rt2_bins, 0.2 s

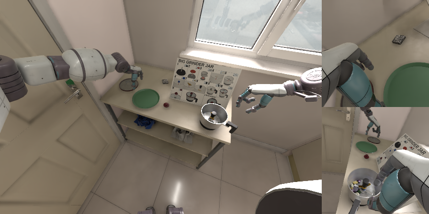R 487 -465 1038, -11 28 -95, 72 68 12, 17, tips 21 32 153, 23 84 155, 9 55 92. L 853 115 937, 0 0 -100, -91 42 0, 67, tips 21 2 154, 21 -118 154, 9 -54 93. Base. Camera 128 -4 1523, 63 -5 -78, -7 -100 0

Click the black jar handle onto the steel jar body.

0 141 142 112 103 101 130 217 128 128 128 128 128 128 128 128 128 155 159 118 128 128 135 112 128 128 128 128 128 128 128 128 128 128 128 128
